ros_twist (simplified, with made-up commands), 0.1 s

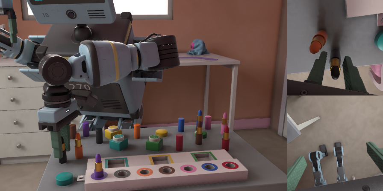R 455 -166 302, 0 0 -100, 0 -100 0, 110. L 634 133 35, 0 0 -100, 100 0 0, 30. Base. Camera 1234 485 346, -94 -22 -25, -22 98 -1

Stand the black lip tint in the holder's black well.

right_twist: {linear: {x: 0.000, y: 0.000, z: 0.000}, angular: {x: 0.00, y: 0.00, z: 0.00}}
right_gripper: {position: 0.110}
left_twist: {linear: {x: 0.000, y: 0.000, z: 0.000}, angular: {x: 0.00, y: 0.00, z: 0.00}}
left_gripper: {position: 0.000}
cmd_vel: {linear: {x: 0.000, y: 0.000}, angular: {z: 0.00}}
